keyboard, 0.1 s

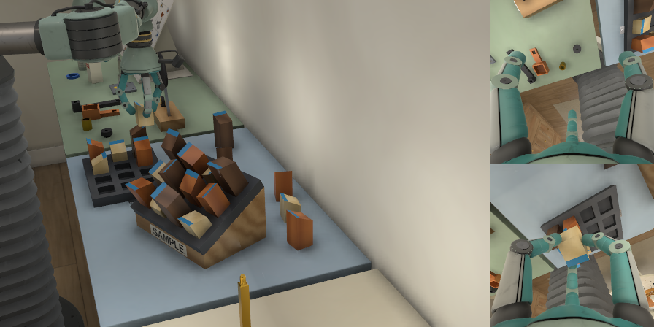R -264 523 1425, -3 100 -8, -62 -9 -78, 37, tips 0 -28 146, 22 13 145, -24 14 147. L -417 440 1667, 0 100 0, 48 0 -88, 142, tips 0 82 147, 71 -41 147, -71 -41 147. Base. Camera 681, -2 43 90, 100 5 0

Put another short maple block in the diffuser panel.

R> a12 f7 s22 k1 x15
